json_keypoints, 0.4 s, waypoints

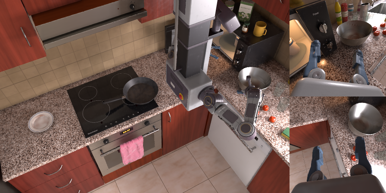R 315 -195 253, 32 69 -65, 94 -14 31, 72. L 414 222 203, 78 -58 -22, -62 -67 -41, 72. Base. Camera -666 -937 1536, 23 60 -77, 90 -43 -6
{"right": {"points": [277.0, -278.1, 330.3, 272.0, -188.7, 238.2, 358.4, -201.4, 267.1]}, "left": {"points": [319.8, 291.6, 229.7, 385.1, 190.7, 184.2, 442.0, 252.6, 221.6]}, "base": [0.0, 0.0, 0.000]}

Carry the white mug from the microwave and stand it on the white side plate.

{"right": {"points": [277.1, -278.1, 330.5, 272.1, -188.7, 238.3, 358.5, -201.4, 267.2]}, "left": {"points": [322.2, 323.2, 170.2, 427.2, 252.1, 149.4, 449.8, 337.5, 175.0]}, "base": [-0.2, 0.0, 0.000]}
